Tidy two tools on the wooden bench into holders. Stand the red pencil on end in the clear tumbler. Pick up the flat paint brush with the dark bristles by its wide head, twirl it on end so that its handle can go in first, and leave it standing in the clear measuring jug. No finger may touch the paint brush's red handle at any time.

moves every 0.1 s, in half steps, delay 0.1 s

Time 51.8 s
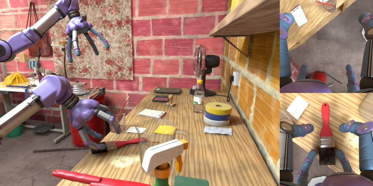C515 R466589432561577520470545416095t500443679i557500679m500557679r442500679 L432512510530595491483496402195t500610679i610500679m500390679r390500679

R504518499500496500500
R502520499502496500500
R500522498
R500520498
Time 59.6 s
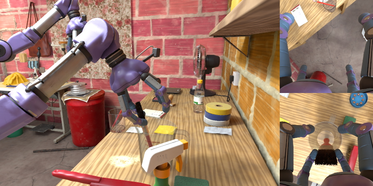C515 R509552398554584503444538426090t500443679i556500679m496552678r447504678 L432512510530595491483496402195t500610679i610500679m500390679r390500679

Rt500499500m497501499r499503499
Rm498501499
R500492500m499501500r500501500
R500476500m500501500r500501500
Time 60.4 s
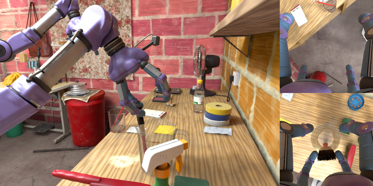C515 R508540398554584503445539426094t500442679i558500679m496556678r443505678 L432512510530595491483496402195t500610679i610500679m500390679r390500679

R457438498m504501501r499495501
R439442495
R433450496
R443462496
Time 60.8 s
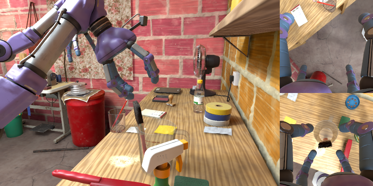C515 R497528397555584503445539426095t500442679i558500679m499557679r443500679 L432512510530595490483495402195t500610679i610500679m500390679r390500679

R463478499
R484492500
hold
hold
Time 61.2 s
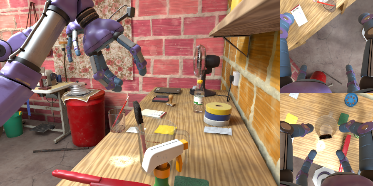C515 R492525397554584503445539426095t500442679i558500679m499557679r443500679 L432512510530595491483496402195t500610679i610500679m500390679r390500679

hold
hold
hold
hold
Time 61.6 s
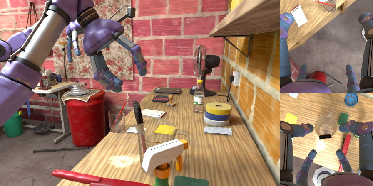C515 R492525397554584503444538426095t500442679i558500679m499557679r443500679 L432512510530595491483496402195t500610679i610500679m500390679r390500679

hold
hold
hold
hold
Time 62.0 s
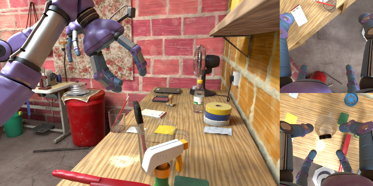C515 R492525397554584503444538426095t500442679i558500679m499557679r443500679 L432512510530595491483496402195t500610679i610500679m500390679r390500679

done
